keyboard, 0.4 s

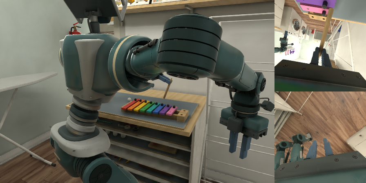R 291 334 480, 0 100 0, 49 0 -87, 23. L 179 259 1054, 74 35 -57, 61 0 80, 10. Base. Camera 460, -1 29 96, 100 2 0

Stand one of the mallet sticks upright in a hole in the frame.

L> d58 f11 s45 k11 e21 l10 x10
